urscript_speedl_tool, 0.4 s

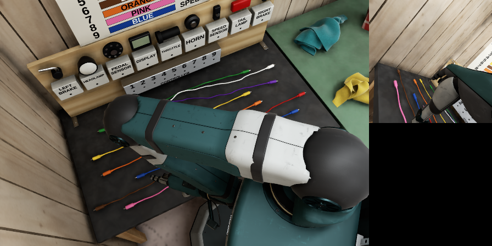R -83 852 205, -45 88 15, -81 -47 35, 72, tips 15 -12 123, 16 105 124, 6 44 74. Base. Camera 990, -4 90 44, 100 4 0

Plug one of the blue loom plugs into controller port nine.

speedl(in_tool([-0.173, -0.040, 0.017, 0.26, -0.41, 0.33]), a=5)
rq_move(130)
set_thumb([0.001, 0.040, 0.000])
set_index([-0.001, -0.057, -0.026])
set_middle([0.000, 0.000, 0.000])
set_base([0.000, 0.000, 0.000])
